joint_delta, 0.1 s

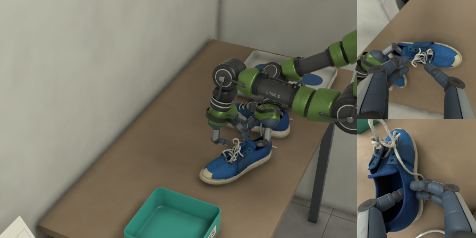R joints -13 14 47 58 -78 11, 497 38 44, 35 55 -76, 82 -57 -4, 1, tips 0 -17 128, 12 -2 125, -12 5 128. L joints -6 8 86 -11 -84 -116, 504 144 149, -19 -40 -90, 50 75 -43, 31, tips 0 25 146, 12 -23 147, -12 -23 147. Torso joints 822. Base. Camera 23 1438 1213, 37 -72 -59, -89 -45 -1

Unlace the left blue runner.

R497495489501528463499t500517489i500498499m500491495 L513483514525534484495t500495500i500504500m500505500 T499 B500500500
